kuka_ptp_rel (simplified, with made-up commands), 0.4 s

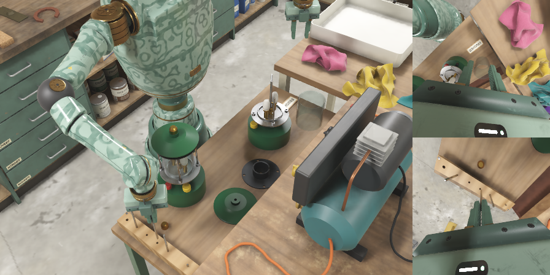R joints 94 73 -115 83 -108 76 -147, 428 -521 164, 0 0 -100, 71 70 1, 4. L joints 107 67 -102 122 126 -104 37, 390 302 308, 1 0 -100, 76 65 0, 35. Torso joints 388. Base. Camera 1049 -919 1209, -48 50 -72, 77 64 -6

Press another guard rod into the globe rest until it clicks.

R: PTP_REL {A1 6.82, A2 -3.42, A3 2.86, A4 9.96, A5 -5.72, A6 11.22, A7 16.58}
R: GRIP(0.3)
L: PTP_REL {A1 -0.12, A2 -0.07, A3 -0.03, A4 -0.06, A5 -0.14, A6 0.11, A7 -0.04}
